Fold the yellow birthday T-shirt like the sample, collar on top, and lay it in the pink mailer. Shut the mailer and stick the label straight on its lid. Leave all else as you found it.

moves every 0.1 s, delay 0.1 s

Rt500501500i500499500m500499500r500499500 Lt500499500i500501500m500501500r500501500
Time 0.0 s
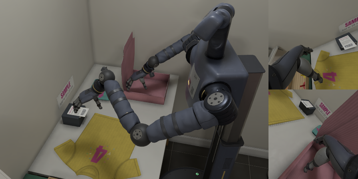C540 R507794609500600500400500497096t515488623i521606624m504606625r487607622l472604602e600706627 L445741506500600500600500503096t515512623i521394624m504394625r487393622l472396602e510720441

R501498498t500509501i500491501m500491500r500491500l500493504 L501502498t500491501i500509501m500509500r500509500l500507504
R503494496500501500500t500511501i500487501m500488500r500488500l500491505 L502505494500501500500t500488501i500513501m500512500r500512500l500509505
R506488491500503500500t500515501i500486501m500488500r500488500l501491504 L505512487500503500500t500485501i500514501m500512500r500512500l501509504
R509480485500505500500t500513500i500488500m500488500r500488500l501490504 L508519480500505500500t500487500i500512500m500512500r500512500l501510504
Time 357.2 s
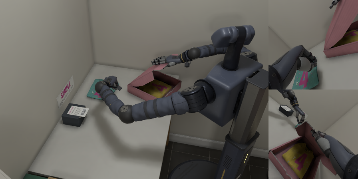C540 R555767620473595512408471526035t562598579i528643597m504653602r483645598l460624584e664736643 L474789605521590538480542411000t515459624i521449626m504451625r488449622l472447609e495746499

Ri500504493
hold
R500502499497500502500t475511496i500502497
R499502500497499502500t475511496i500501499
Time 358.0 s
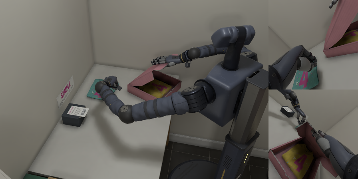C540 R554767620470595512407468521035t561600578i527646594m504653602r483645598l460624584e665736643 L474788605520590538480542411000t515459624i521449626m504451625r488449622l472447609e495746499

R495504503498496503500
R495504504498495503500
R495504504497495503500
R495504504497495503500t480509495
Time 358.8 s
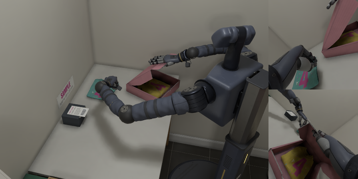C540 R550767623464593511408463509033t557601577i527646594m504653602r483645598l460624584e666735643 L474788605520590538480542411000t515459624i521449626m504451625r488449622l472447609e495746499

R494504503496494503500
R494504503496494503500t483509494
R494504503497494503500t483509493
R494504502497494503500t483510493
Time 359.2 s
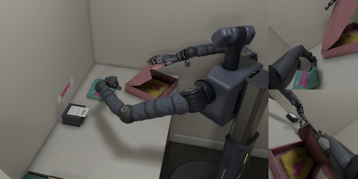C540 R548768624461592510408461502034t560601577i527646594m504653602r483645598l460624584e666734643 L474788605520590538480542411000t515459624i521449626m504451625r488449622l472447609e495746499

R494505502496495503500t480510494
R495505502
R497506501494497501500t478510495
Rt478510495
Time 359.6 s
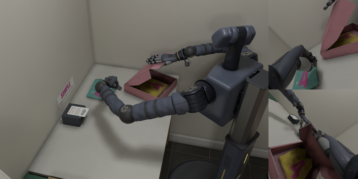C540 R546767625459591510409459497034t563600575i527646594m504653602r483645598l460624584e665733643 L474788605520590538480542411000t515459624i521449626m504451625r488449622l472447609e495746499

Rt478510495
Rt480509495
hold
hold
Rt509495500i499498502l500499501
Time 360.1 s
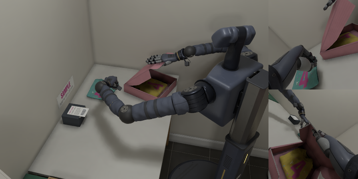C540 R546768625459591508409459496033t560601575i527646594m504653602r483645598l460624584e665733643 L474788605520590538480542411000t515459624i521449626m504451625r488449622l472447609e495746499

Rt514492500
Rt515492499l500499501
Rt511495496
Rt504500495
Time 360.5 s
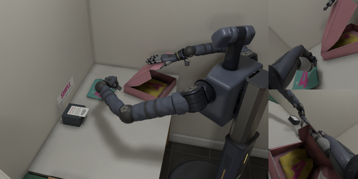C540 R546768625458591507409458497042t575592576i527644597m504653602r483645598l460623585e665733643 L474789605520590538480542411000t515459624i521449626m504451625r488449622l472447609e495746499

Rt495507495
Rt497505495
Rt503498500
Rt506493502
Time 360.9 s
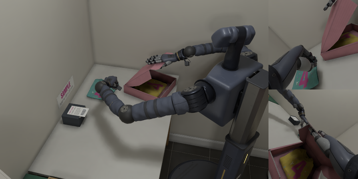C540 R546768625458591506409458497039t575594573i527644597m504653602r483645598l460623585e666733643 L474788605520590538480542411000t515459624i521449626m504451625r488449622l472447609e495746499

Rt511489503
Rt513486502
Rt513485501
Rt512487498
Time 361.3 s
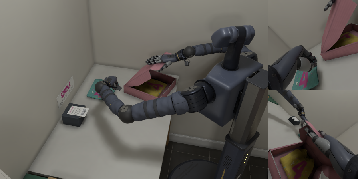C540 R546769625458591505409458497055t589579576i527644596m504653602r483645598l460623585e666733643 L474789605520590538480542411000t515459624i521449626m504451625r488449622l472447609e495746499

Rt508483506
Rt506481508
Rt505482507
Rt504483505
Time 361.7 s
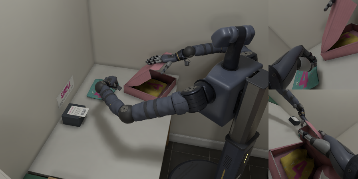C540 R546769625458591504409458497075t598558583i527644596m504653602r483645598l460623585e666733643 L474789605520590538480542411000t515459624i521449626m504451625r488449622l472447609e495746499

Rt503482505
Rt502482505
Rt502482503
Rt501482502
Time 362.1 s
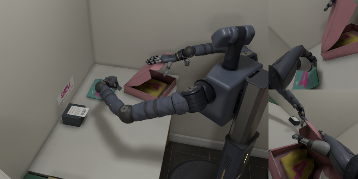C540 R546769625458591504409458497096t602537588i527644596m504653602r483645598l460623585e666733643 L474789605520590538480542411000t515459624i521449626m504451625r488449622l472447609e495746499

Rt500483502
Rt500482500
Rt501482499
Rt500482498
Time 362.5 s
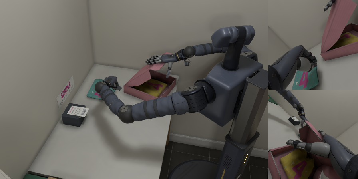C540 R546769625458591504409458497096t602515589i527644596m504653602r483645598l460623585e666733643 L474789605520590538480542411000t515459624i521449626m504451625r488449622l472447609e495746499

Rt499483497
Rt497486500
R500500500500502501500t496485499
R500500499500504501500t498489498
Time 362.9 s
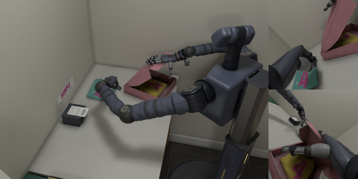C540 R546769625458590505409458498096t600495588i527644596m504653602r483645598l460623585e666734643 L474789605521590538480542411000t515459624i521449626m504451625r488449622l472447609e495746499

R500501499500505501500t496492501
R500501499499507501500
R500500499499509502500t497497503
R500500499499510502500t496498504
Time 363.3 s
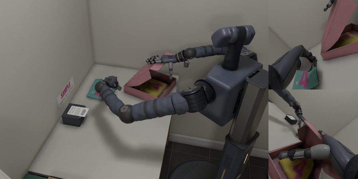C540 R545769625457590508411456508096t596487589i527644596m504653602r483645598l460623585e666739641 L474789605521590538480542411000t515459624i521449626m504451625r488449622l472447609e495746499

R500500499500510502500t493497506
R500500499500510502500
R500501499499510502500t494498505
R500501499499510502500t493498505e494510496
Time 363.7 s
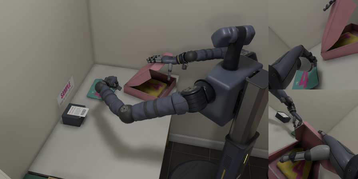C540 R545769625456588514414453522096t589484595i527644596m504653602r483645598l460623585e664745639 L474789605521590538480542411000t515459624i521449626m504451625r488449622l472447609e495746499

R500500498500510502500t493498505
R500500498500509502500t492498505
R499501499499508501500t490498507
R500501500500507501500t489498507
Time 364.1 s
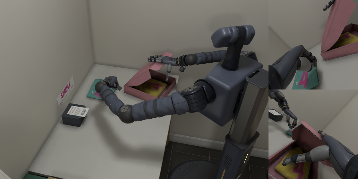C540 R545769624456588519419452534096t578482602i526644596m504653602r483645598l460623585e661750638 L474789605520590538480542411000t515459624i521449626m504451625r488449622l472447609e495746499

R500500500500505501500t489498506
hold
Rt492499504
Rt489499505
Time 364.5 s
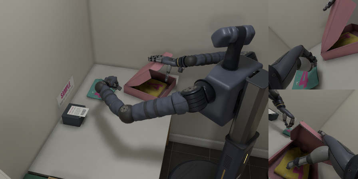C540 R545769624456587521422451538096t567479609i526644596m504653602r483645598l460623585e660751637 L474789605521590538480542411000t515459624i521449626m504451625r488449622l472447609e495746499

Rt489499505
Rt491499503
Rt492499503
R501501499t491500503
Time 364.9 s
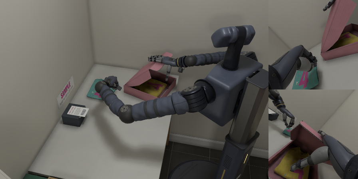C540 R545769624456587521421451538096t554478614i526644596m504653602r483645598l460623585e660751637 L474789605521590538480542411000t515459624i521449626m504451625r488449622l472447609e495746499

R501502499t489500503
R502503499t490500502
R502503498t489500502
R503504498t487500502
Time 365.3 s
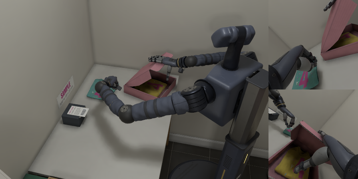C540 R546770624456587521421451538096t541478617i526644596m504653602r483645598l460623585e660752637 L474789605520590538480542411000t515459624i521449626m504451625r488449622l472447609e495746499

R503505498500500501500t492500502
R503506498
R504506498t498500500
R504507498500501500500t498500500
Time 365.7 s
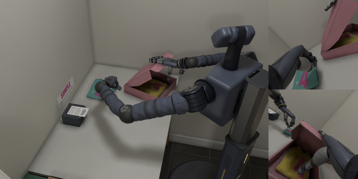C540 R547771623455587522422450537096t532478619i526644596m504653602r483645597l460624583e662753636 L474789605520590538480542411000t515459624i521449626m504451625r488449622l472447609e495746499

R503509498
R503510497
R504511497499500500500
R500500501500500500500
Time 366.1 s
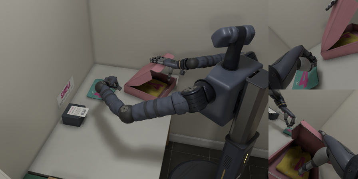C540 R548771623454586523422449537096t531478619i526645595m504654602r483646597l460625582e663753635 L474789605520590538480542411000t515459624i521449626m504451625r488449622l472447609e495746499

R497500501
hold
R499503500l500499501
hold
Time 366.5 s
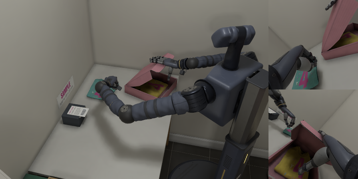C540 R547771623454586524423449537096t531478619i526644596m504654602r483645597l460624584e662753635 L474789605520590538480542411000t515459624i521449626m504451625r488449622l472447609e495746499

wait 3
R499503500498500499500 L500499500
L501497499500500499500t500503500i500496500m500493501r499494501l499494502
R499503501 L503494498501501499500t500519502i501485502m499477503r499478502l499483503
L504490497501501498500t500532501i501472501m500468501r500467500l500469500
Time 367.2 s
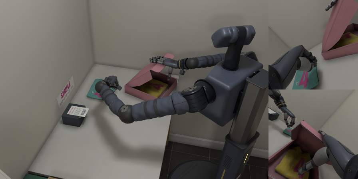C540 R547771623454586523422449537096t531478619i526644596m504654602r483645597l460624584e662753635 L474787605521590538480542412000t515461624i521447626m504447625r487446623l472443611e494745498

L506488496501502497500t500529500i499473500m500477500r501475499l501472498
L504491497i499480498m501485498
Li499489499m500491499r500493499l501493498
Li500494499m500494499
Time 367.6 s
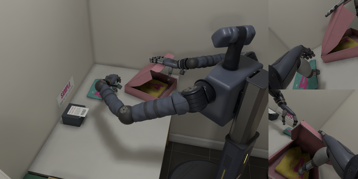C540 R547771623454586523422449537096t531478619i526644596m504654602r483645597l460624584e662753635 L476783603524589539479544413059t514491625i521417626m504417626r488417622l472413610e494744496

R500500501500500500500
Ll500499500
R499501500
hold
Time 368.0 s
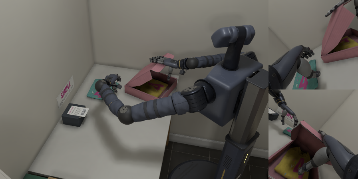C540 R547770623454586523423449537096t531478619i526644596m504653602r483645597l460624584e662753635 L476784603524589539479544413065t514493625i521413625m504413625r487413622l473411609e494744496

hold
L501498499
L502495498500501499500
L504491497501501498500
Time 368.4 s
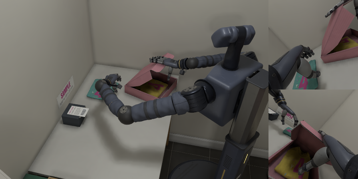C540 R547770623454586523423449537096t531478619i526644596m504653602r483645597l460624584e662753635 L477782603525589539479544413065t514493625i521413625m504413625r487413622l473411609e494744495

L507487497502501497500
L510483496502502496500
L514480495502503495500
L517480496502504494500
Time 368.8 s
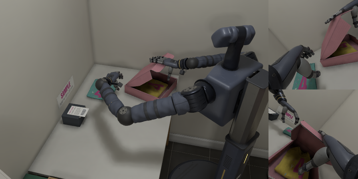C540 R547770623454586523423449537096t531478619i526644596m504653602r483645597l460624584e662753635 L481775601531586541479548415065t514493625i521413625m504413625r487413622l473411609e493743492

L518481497502504494500
L519482499502504494500
L521484500502503494500
L522486501502503494500
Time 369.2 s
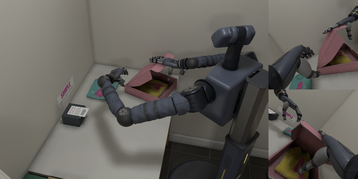C540 R547770623454586523423449537096t531478619i526644596m504653602r483645597l460624584e662753635 L490767601541582541479552417065t514493625i521413625m504413625r487413622l473411609e493742489

L523487502502503495500
L524488503502503495500
L524490504502503495500
L525491505503503494500
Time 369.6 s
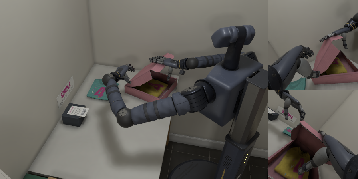C540 R547770623454586523423449537096t531478619i526644596m504653602r483645597l460624584e662753635 L501762602548577541480556420065t514493625i521413625m504413625r487413622l473411609e493742488

L526493505503503494500
L526497506502503495500
L525501507501503496500
L524505510501502497500
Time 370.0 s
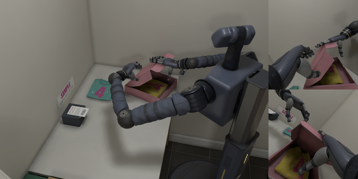C540 R547770623454586523423449537096t531478619i526644596m504653602r483645597l460624584e662753635 L513760604556572541480560423065t514493625i521413625m504413625r487413622l473411609e494745490

L522509511501501497500
L518510510501501498500
L514509508501501499500
L508506506
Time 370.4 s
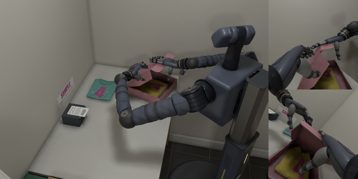C540 R547770623454586523423449537096t531478619i526644596m504653602r483645597l460624584e662753635 L521763608559569542481562424065t514493625i521413625m504413625r487413622l473411609e496749493

L505504504
hold
hold
L500500500500500499500
hold
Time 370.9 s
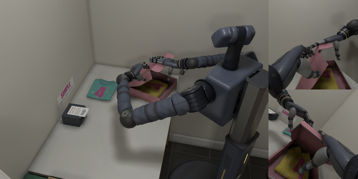C540 R547770623454586523423449537096t531478619i526644596m504653602r483645597l460624584e662753635 L522764609559569542481562424065t514493625i521413625m504413625r487413622l473411609e496750494

hold
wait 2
R501499502
R502495504499500499500
R505491508498500499500
